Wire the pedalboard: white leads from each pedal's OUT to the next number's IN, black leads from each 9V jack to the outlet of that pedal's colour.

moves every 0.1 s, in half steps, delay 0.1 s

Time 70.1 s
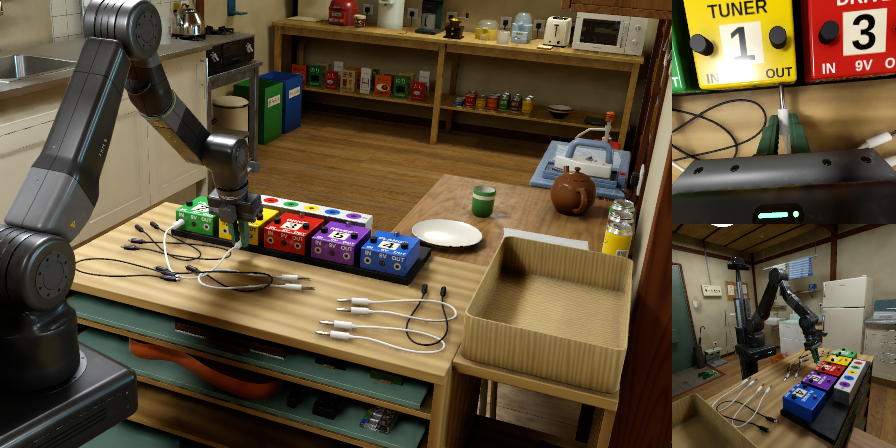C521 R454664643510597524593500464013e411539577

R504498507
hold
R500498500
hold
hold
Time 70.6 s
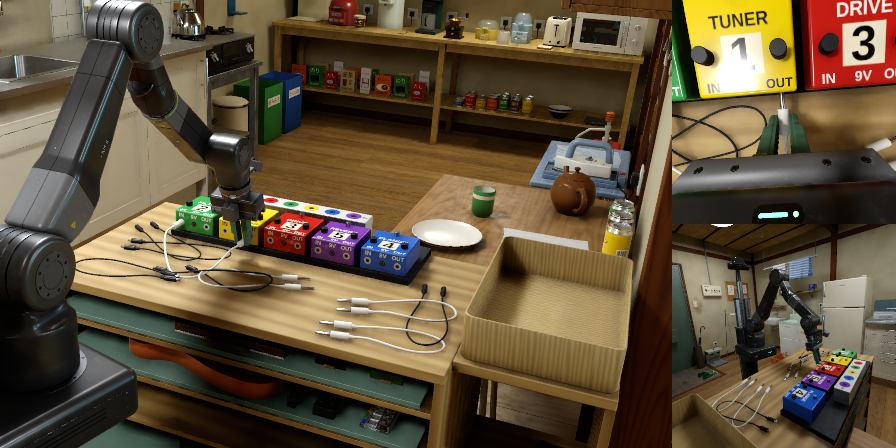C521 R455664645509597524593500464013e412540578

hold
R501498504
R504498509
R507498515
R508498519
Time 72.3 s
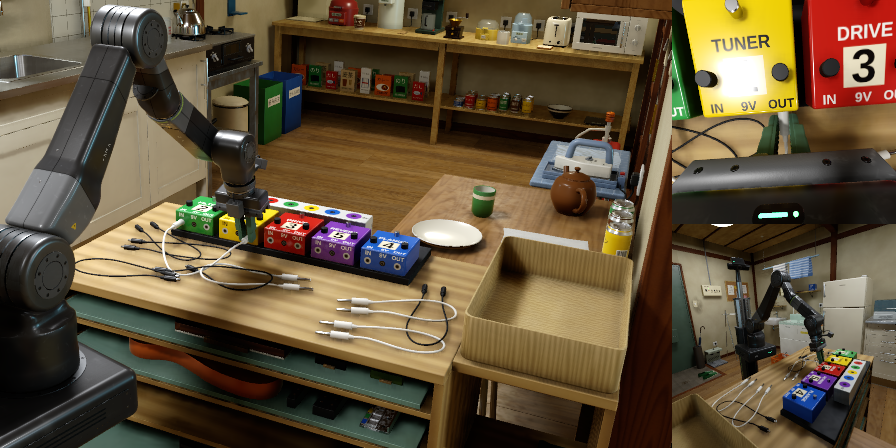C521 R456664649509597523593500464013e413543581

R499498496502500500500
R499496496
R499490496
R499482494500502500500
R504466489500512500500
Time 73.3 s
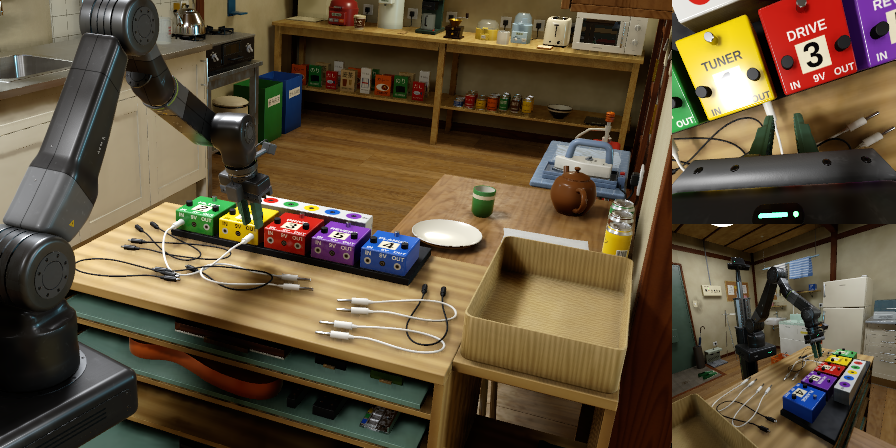C521 R461652643516597520579500439025e411536573

R562494432500572500500
R561502430500574500500
R556516433500574498500
R548530443500570498500
R536544456500560500500
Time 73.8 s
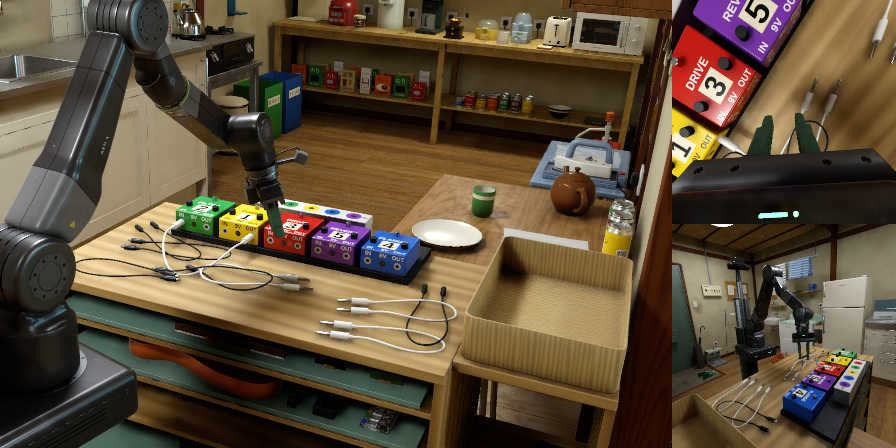C521 R477651626525597506524500403028e416535569

R526550466500550500500
R514542481500532500500
R506526491500516498500
R501512496
R498502498502502500500
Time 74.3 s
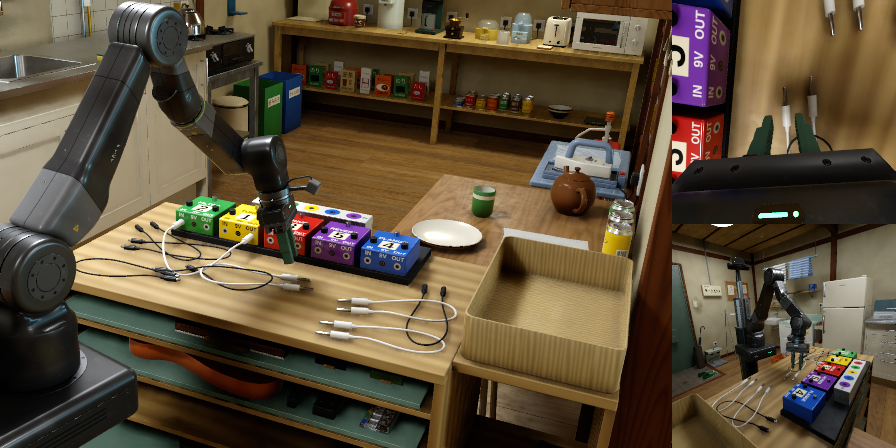C521 R483662619526597496486500401028e423541574

hold
R500498498500500500500
hold
R498504498500500502500
R497512496501500506500
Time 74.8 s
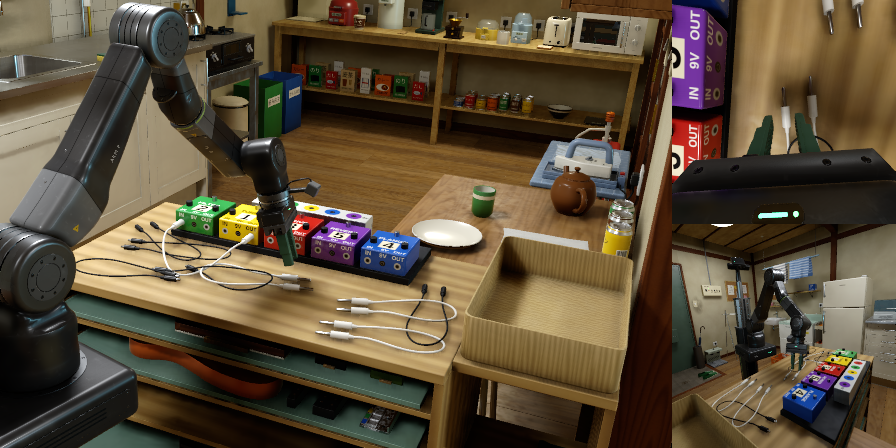C521 R483662619526597496485500401028e423541574

R495524497502502512500
R495532497501502514500
R497534496500500510500
R498528498501500506500
R498520498
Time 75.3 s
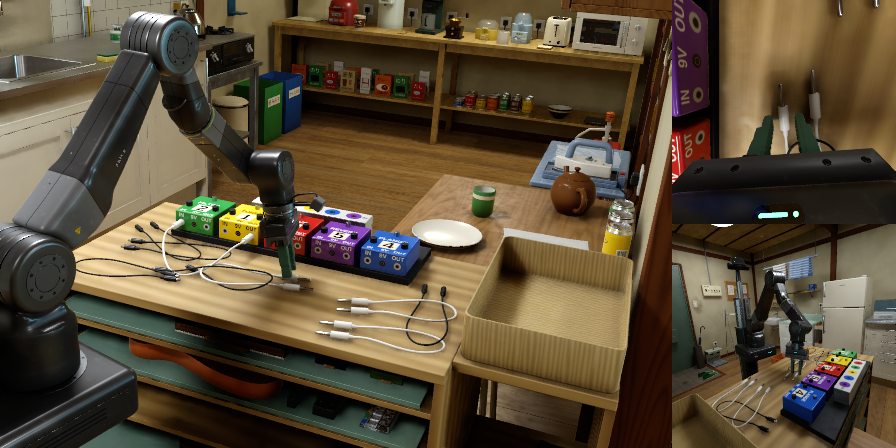C521 R483670618517599497484499401028e426544576

R498512498
hold
hold
R500498498500500500472
hold
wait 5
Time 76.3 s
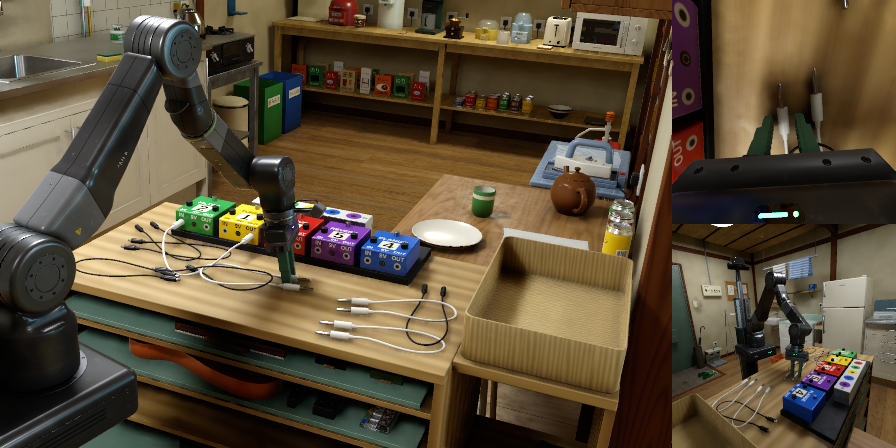C521 R482672618516599497484499401028e428546577

hold
hold
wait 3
R500492500
R498482500
R492464502500494500500
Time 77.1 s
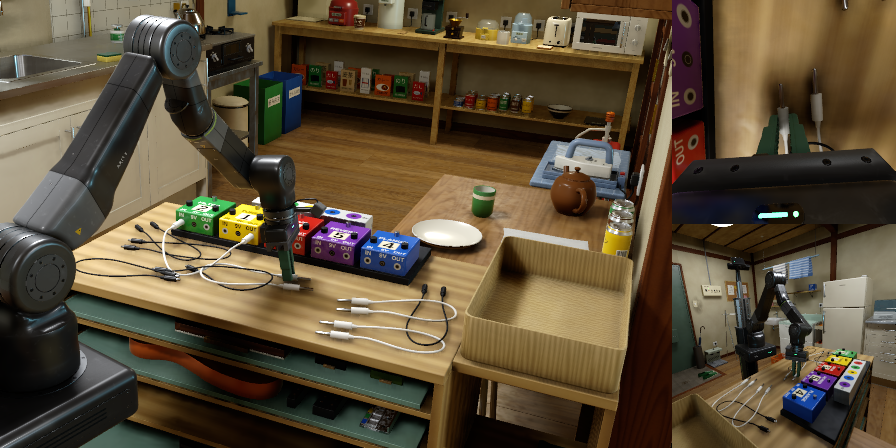C521 R483671618516599497484499401013e427546577

R485448505500484500500
R471436516502470498500
R452436526501458496500
R430448537499446496500
R416466546499440496500
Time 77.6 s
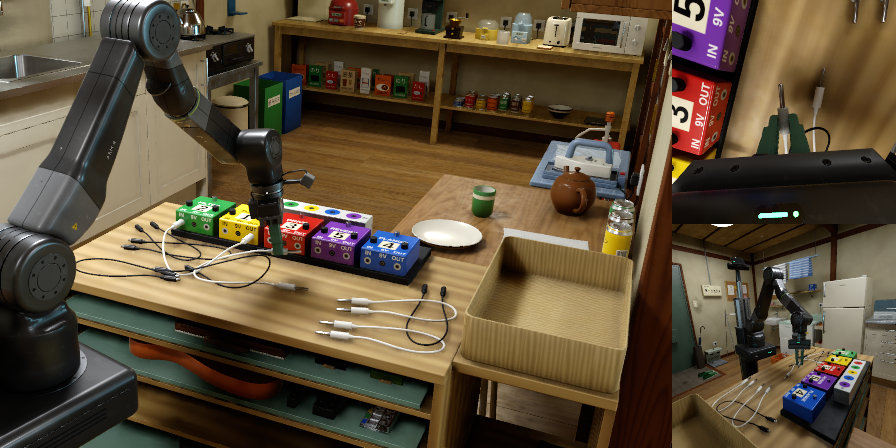C521 R475657623518598502509500400013e420538572

R405484552501438496500
R397494556502438498500
R393498557504438497500
R395500556504438497500
R397504554504436497500
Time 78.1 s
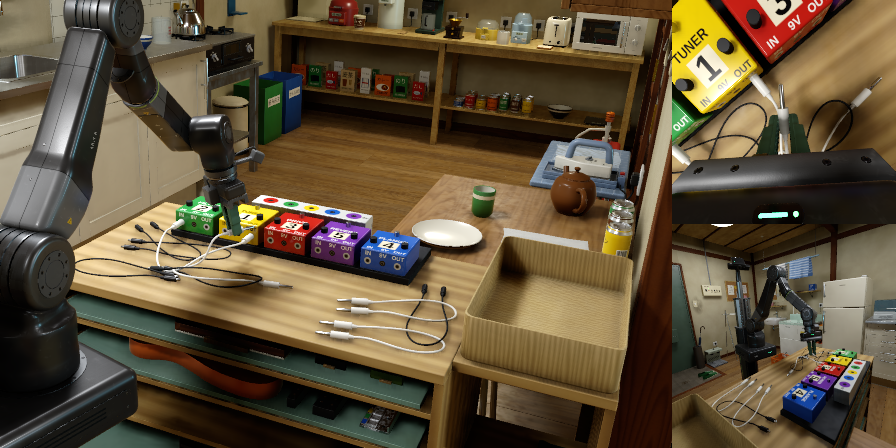C521 R448654637518597513562499422013e405533572

R401508553504438499500
R417520546504448499500
R438530537504458499500
R464536524502472502500
R484534513502484502500
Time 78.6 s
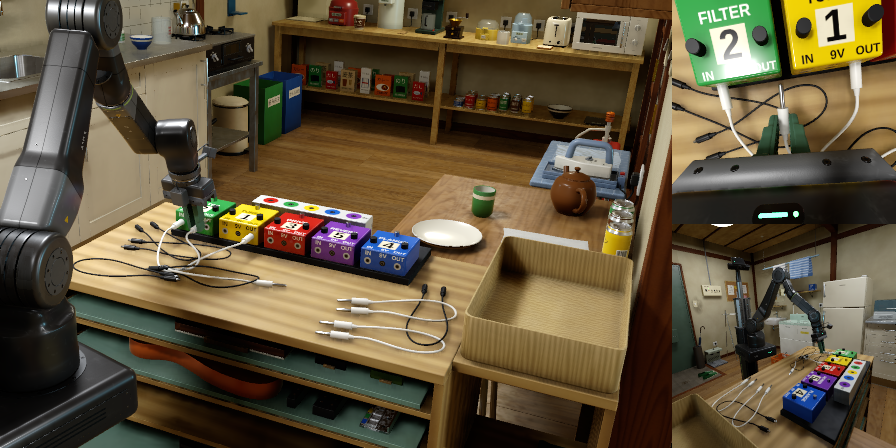C521 R427660650511597523591499460013e396535577

R495524507502492500500
R501514504
hold
hold
R500498498
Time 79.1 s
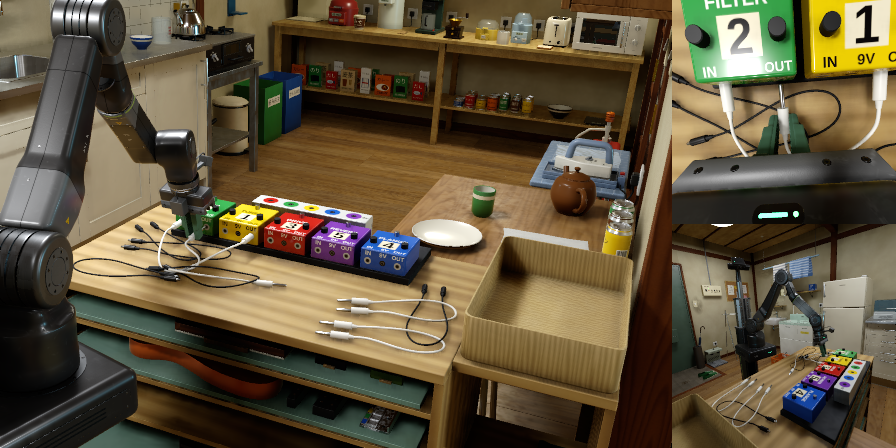C521 R426665652510597524593500464013e396539581

hold
hold
R502498502
R503498505
R504498509
R506498511500502500500
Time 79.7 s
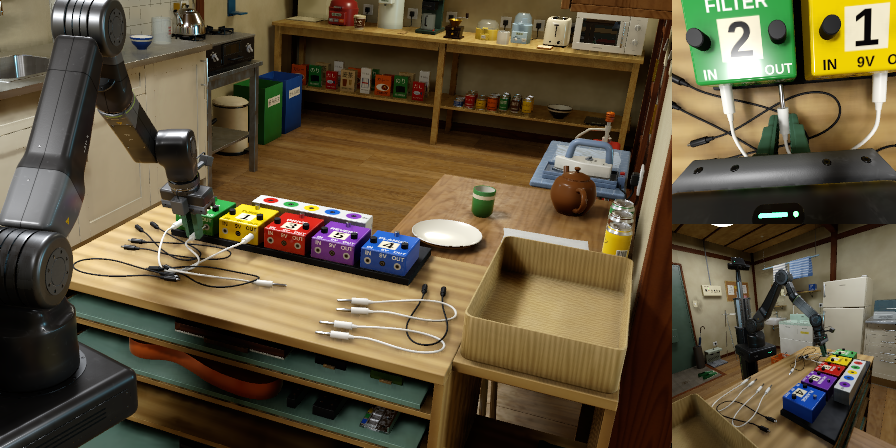C521 R426665653510597524593500464013e396539581

R506498511
R506496511
hold
hold
R503498505
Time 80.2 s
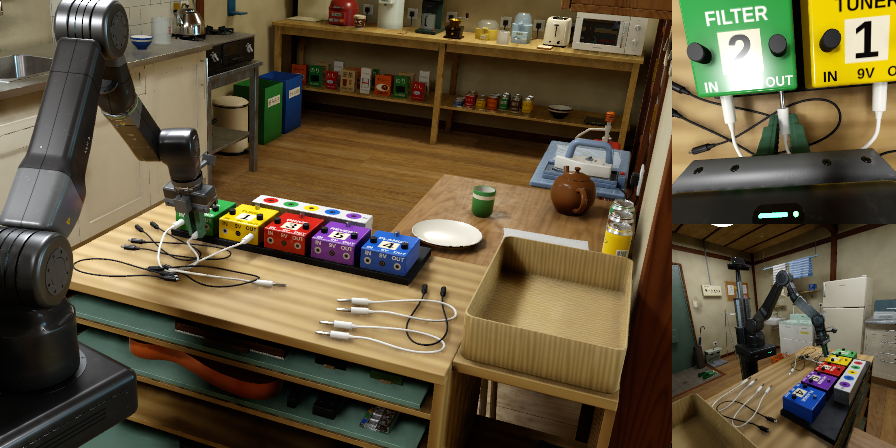C521 R427665655510597523593500464013e396540583

R504498511
R508498519
R512498526
R512500530
R512502528504500499500
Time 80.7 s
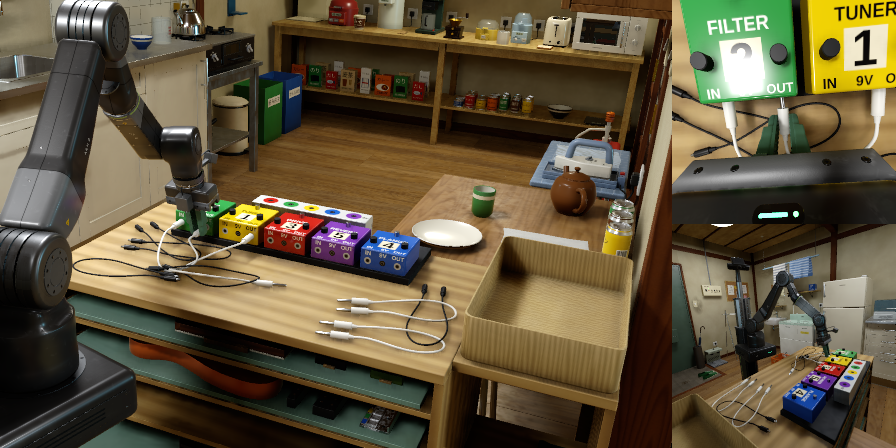C521 R428664657509597523593500464013e397542584

R512502530
R512502530
R511502522
hold
R507502515
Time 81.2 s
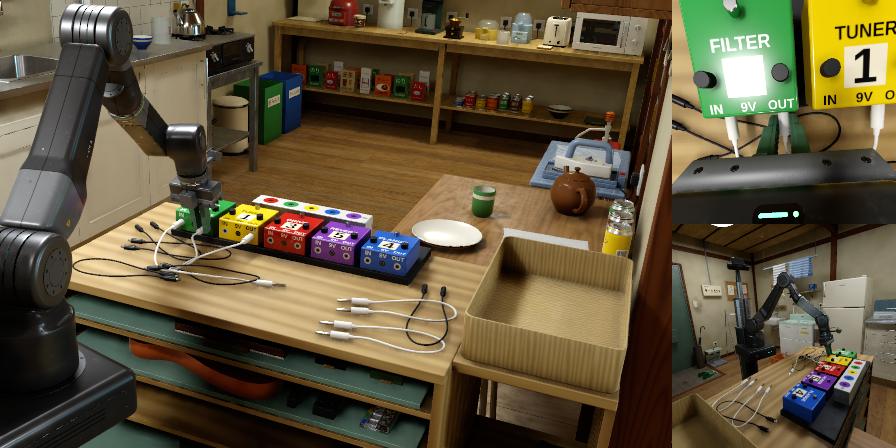C521 R429664660509597522593500464013e398544586

hold
R507502513
R503502505
R500502498506500499512
R499502496
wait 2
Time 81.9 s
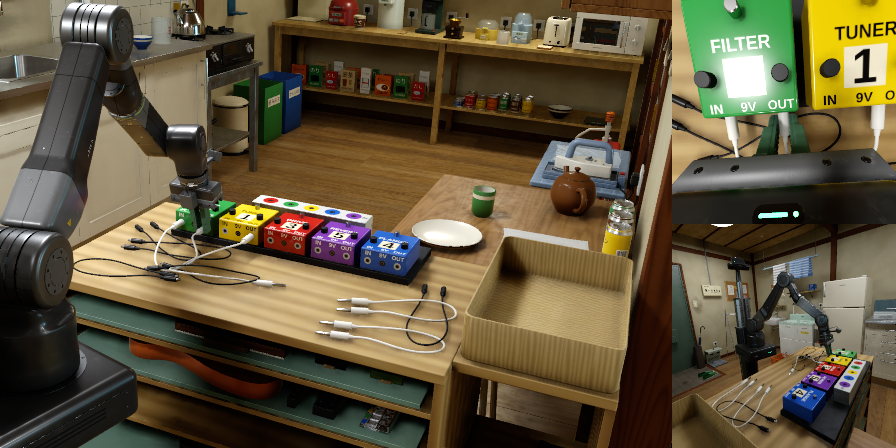C521 R429664660509597523593500464013e398543585

hold
R499500496
R499496496
R499490496
R501482494500502500500
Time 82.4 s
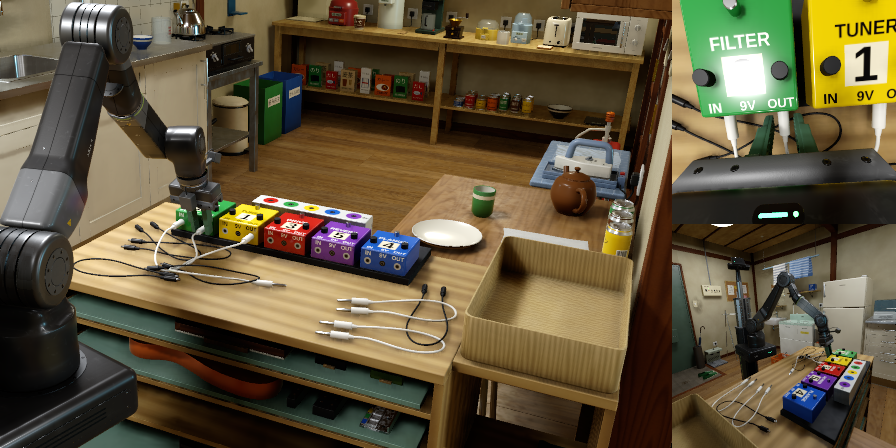C521 R429665660509597524593500464025e398543585

R506464489500510500500
R514448479500520500500
R529442461500534500500
R544446444500546500500
R559462429500556500500
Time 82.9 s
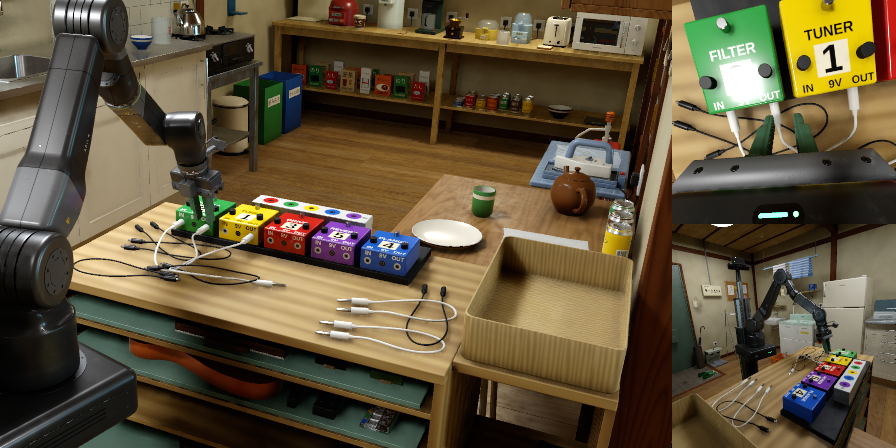C521 R432655655513597522587500450025e397537578

R571478416500562500503
R578490411500564498500
R579496408500564498500
R577500407500564500500
R575502407500564500500
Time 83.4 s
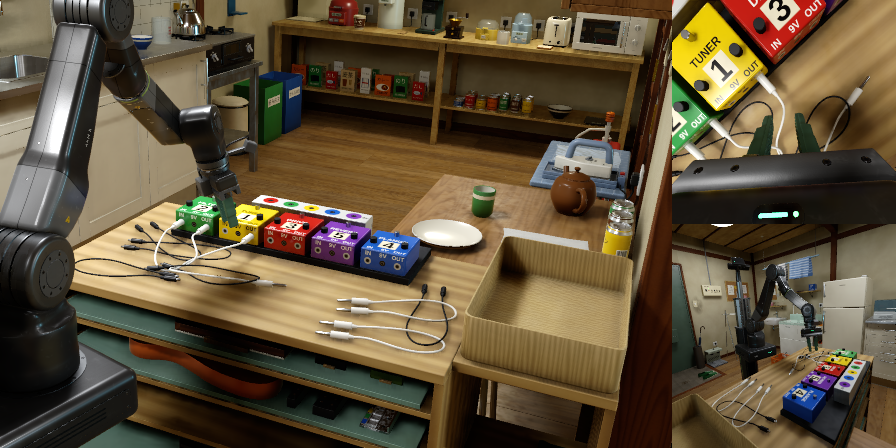C521 R451649634523597512547500412028e403530568

R568514413500562500500
R560532422498560500500
R547546439498552498500
R534550456500542498500
R517542474500526500500
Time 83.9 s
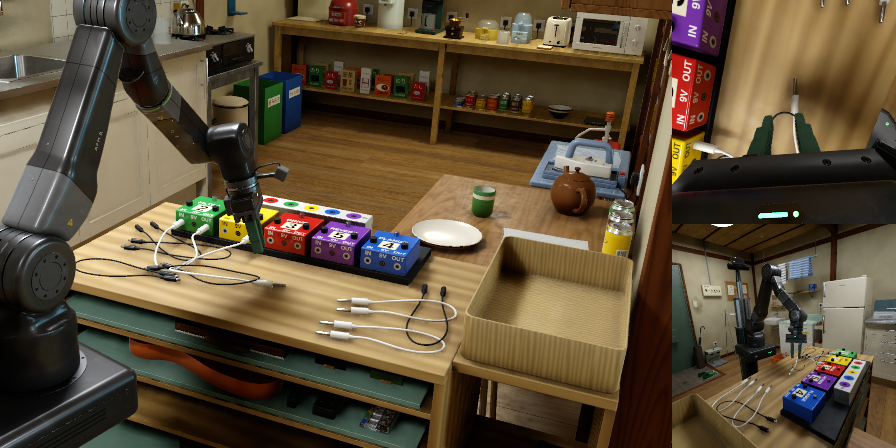C521 R468655613525597498494500400028e412532566

R507528486500514500500
R501512494
R500502498
hold
hold
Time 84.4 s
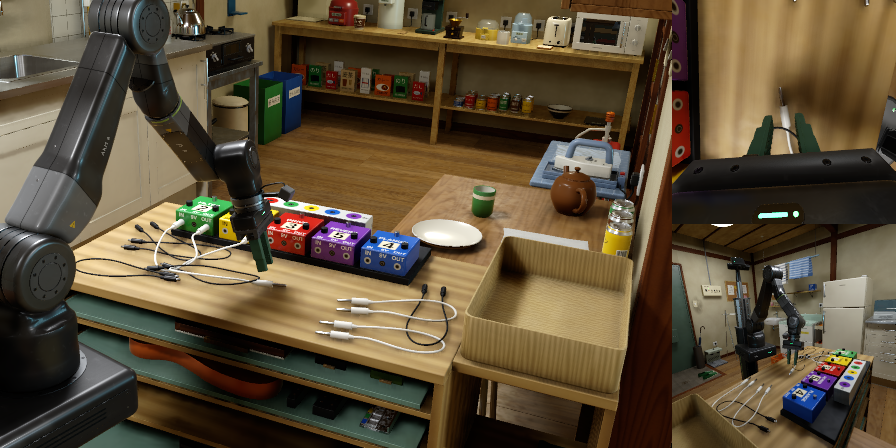C521 R471662610525597495481500402028e416535569

R498506498500498500500
R498514498500496500500
R498524498500492500500
R499530496500488500500
R499532496502490500500
R498530498
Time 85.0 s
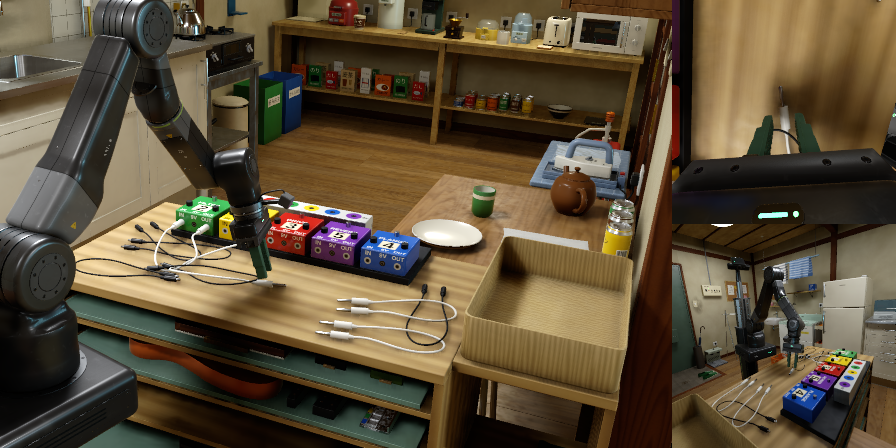C521 R470667610525597496486499401028e418537572

R498522498500498500500
R500512498
R500504498
hold
hold
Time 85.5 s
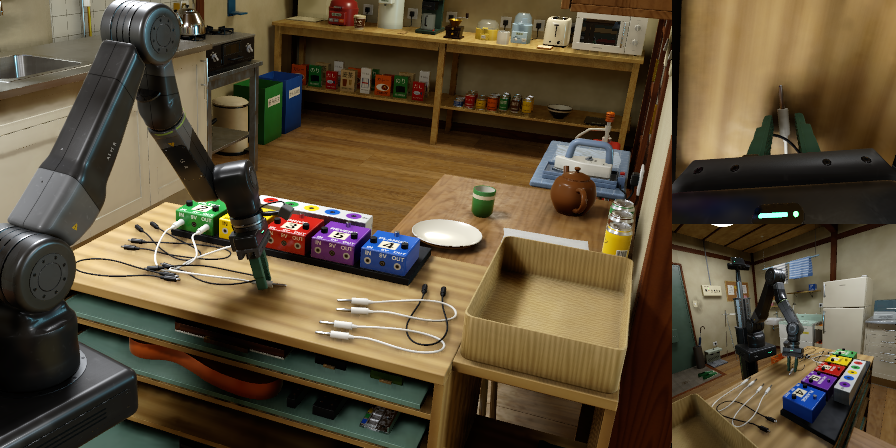C521 R470672609525597497489500401028e419540574

R500500498500500500472
hold
hold
hold
hold
hold
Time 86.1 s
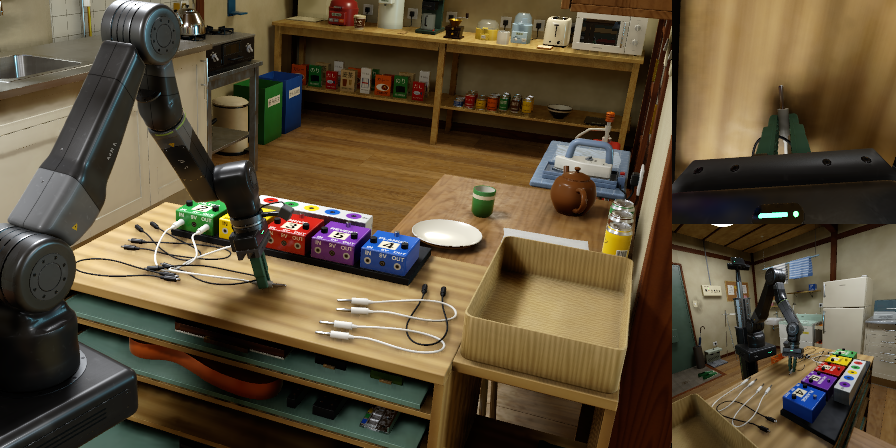C521 R470673609525597497489500401013e419540575

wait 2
R498490498
R498480500500498500500
R498468502500492500500
R498458509500482500500
R497448517500466500500
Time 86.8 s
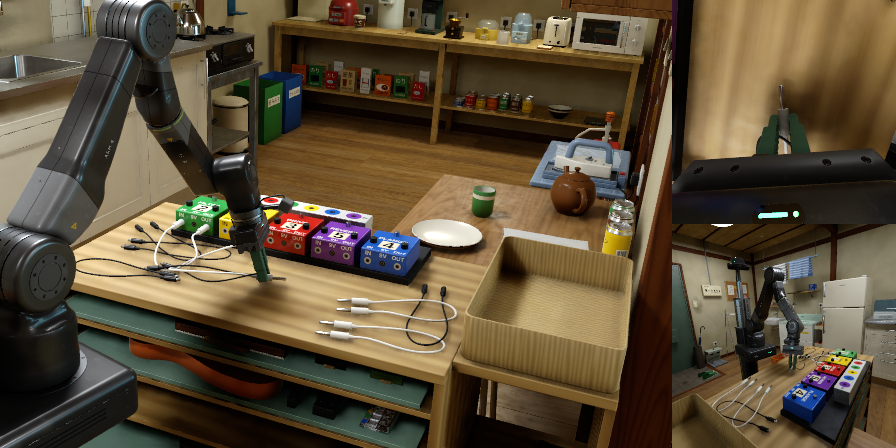C521 R470668610525597498493500400013e418538573

R495446524500450500500
R492450532500438500500
R490458541500432500500
R488472549500428500500
R487484554500428500500
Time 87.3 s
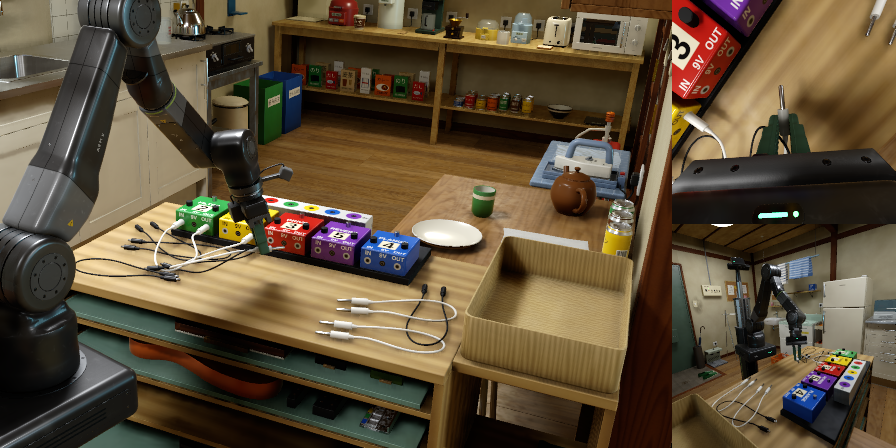C521 R468656619523597511543499410013e413532566

R485498556500428500500
R485508554500430502500
R489518547502438502500
R491528537502448500500
R495532526500464500500
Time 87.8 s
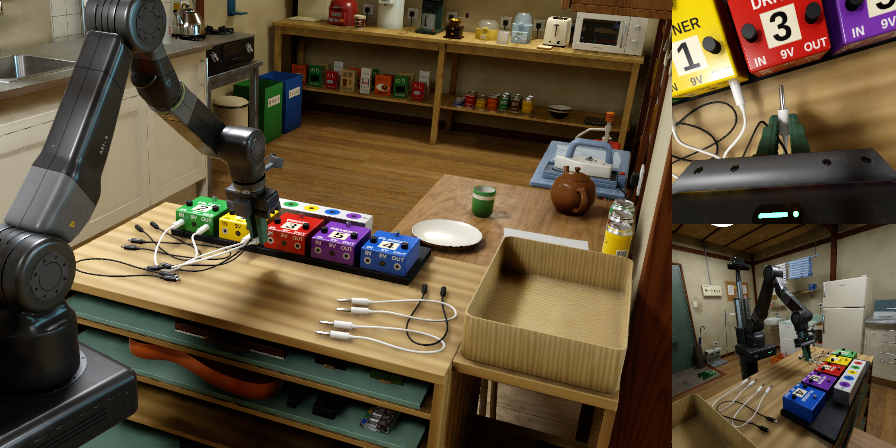C521 R465658633512597523587500451013e415534570

R499532516500480500500
R502524508500490500500
R500514502
R500504500
hold
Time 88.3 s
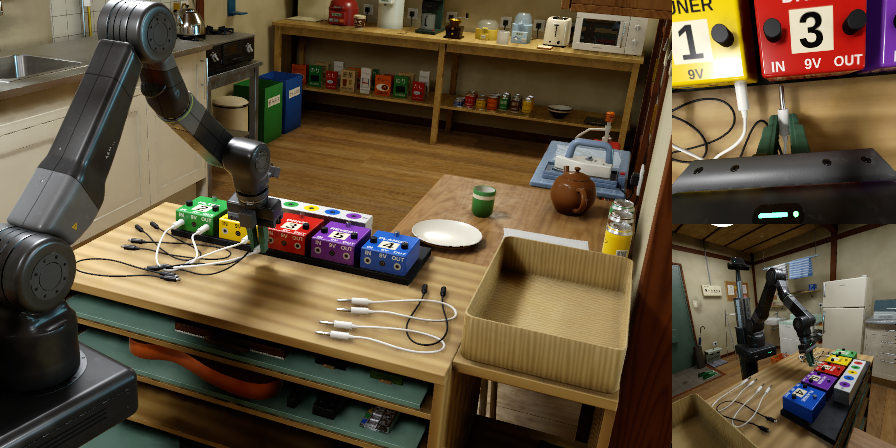C521 R465664636509597524593500464013e418539575

R500500498
hold
hold
hold
R500498502
R504498507
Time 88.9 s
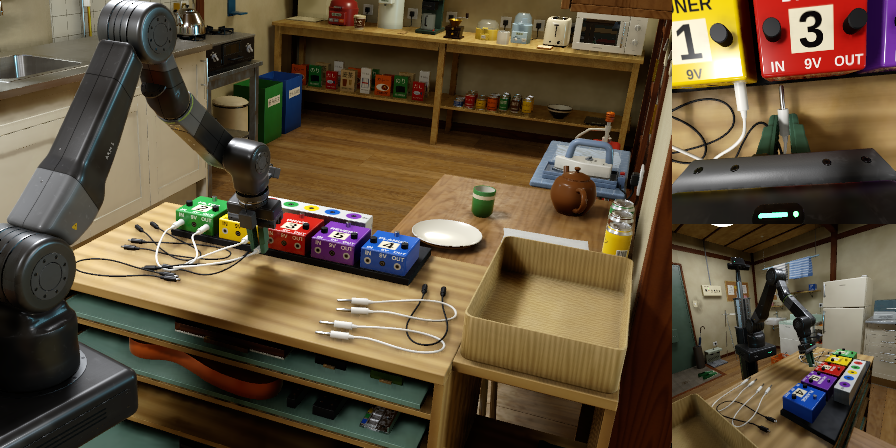C521 R465664636509597524593500464013e418540575

R504498511
R504498511502500498500
R504498511
R504498509
hold
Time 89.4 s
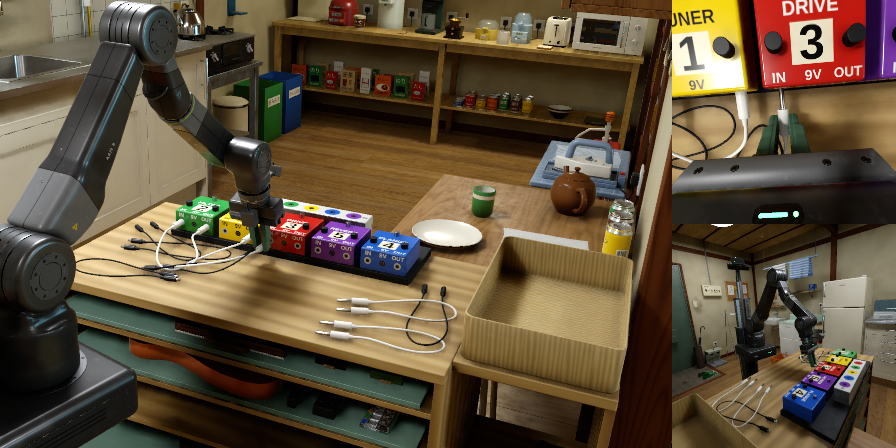C521 R466664639510597524593499464013e418541577

R500498500
hold
hold
R501498504
R504498509
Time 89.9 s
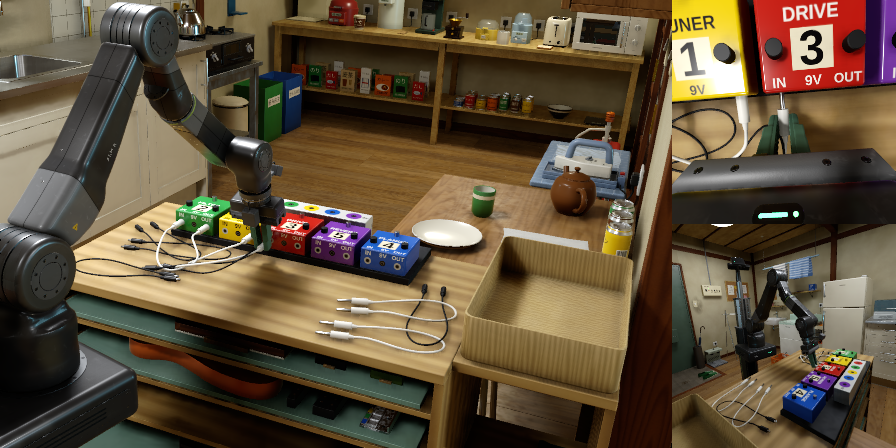C521 R466664640510597524593500464013e418541577

R507498515
R508498521
R509498525
R512498526
R512500530
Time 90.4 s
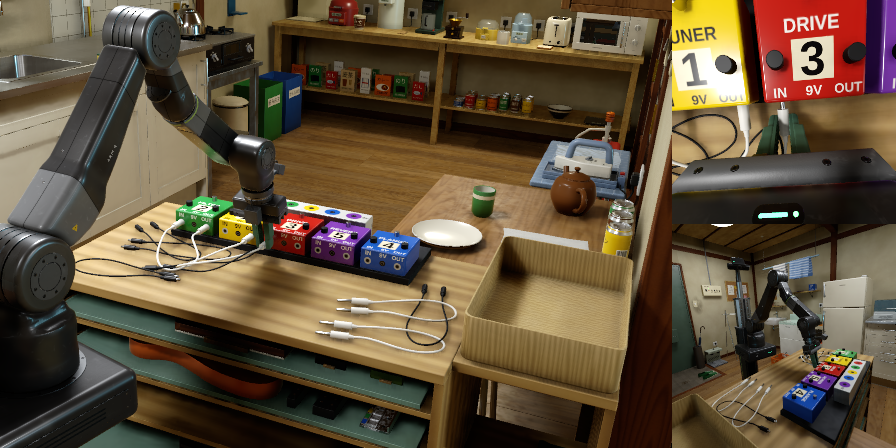C521 R467664643509597523593500464013e419543579

R511500524
R508500517
hold
hold
R503500505
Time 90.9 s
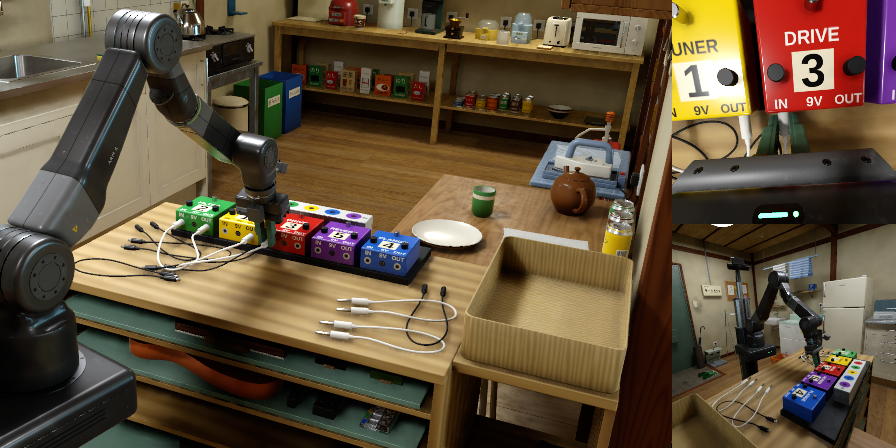C521 R468664645509597523593500464013e419544580

R500500498504500499512
R499500496
hold
hold
hold
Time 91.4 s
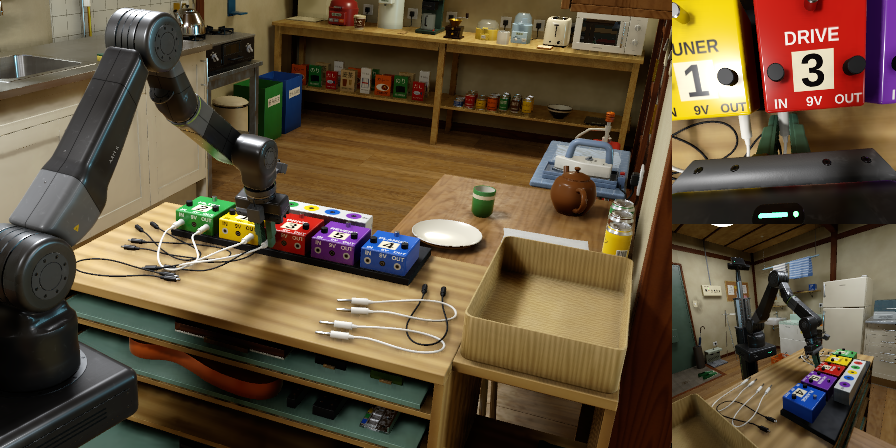C521 R468664645509597524593500464013e419544579

hold
R500496498
R499490496
R499480494
R503462487498494500500
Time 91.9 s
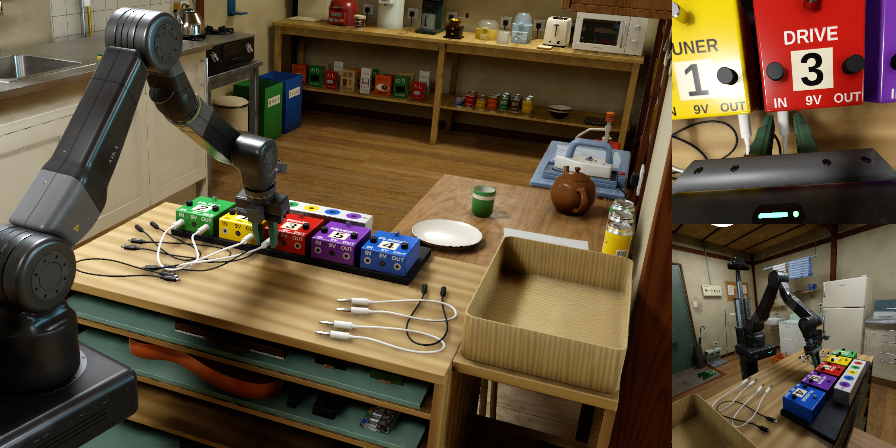C521 R468664645509597524593500464025e419543579

R512448479498488500500
R529442461496482501500
R544446446494474501500
R559464431494468501500
R569482418494466501500
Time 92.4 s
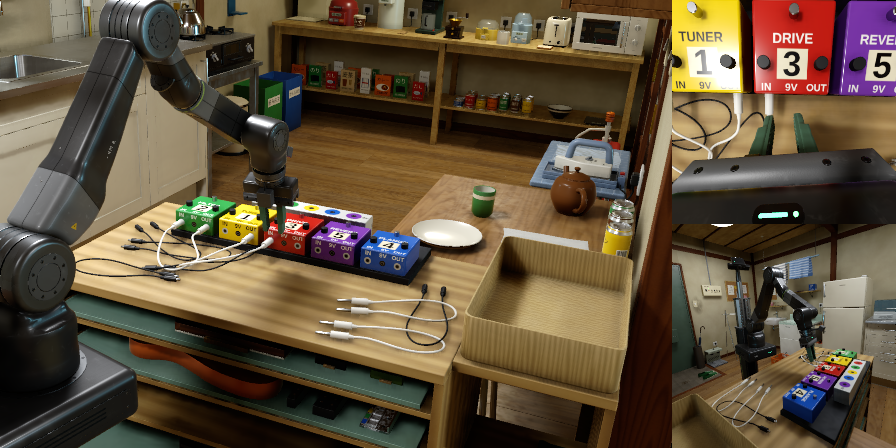C521 R474652637506597522597500477025e420537570

R574492411492466502500
R576496411492466500500
R578500411492464500500
R577500409492464500500
R579500408493466497500
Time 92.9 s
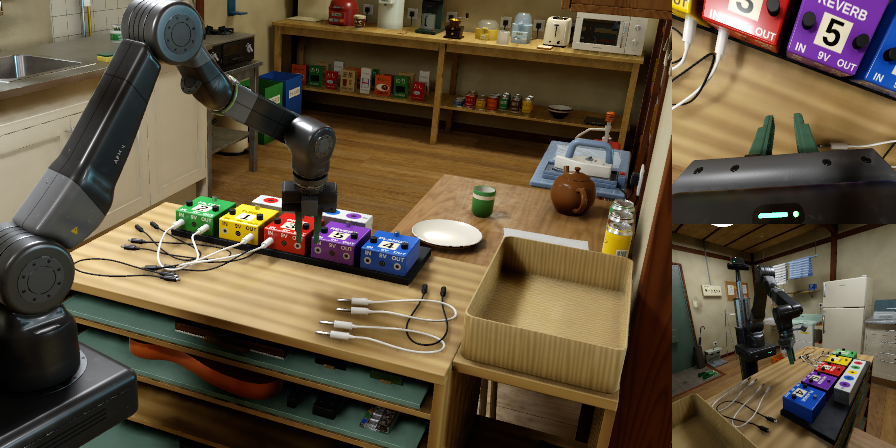C521 R494649614498599517600500509025e432537561

R577500409493466497497
R578498411493466497500
R578498411493466497500
R577498409493464495500
R577498409493464495500
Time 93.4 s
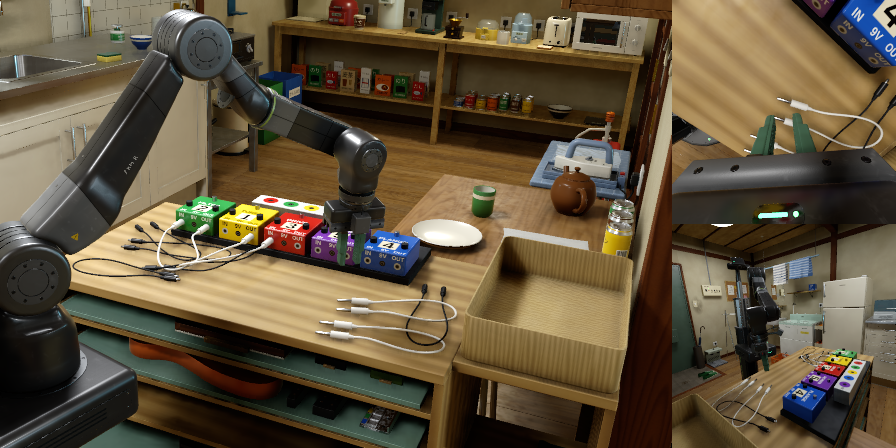C521 R515649590496599510592500539022e446541553

R578500411493466495500
R578504413493466495500
R571516418493466495500
R563530428495466495500
R550544443497470495500
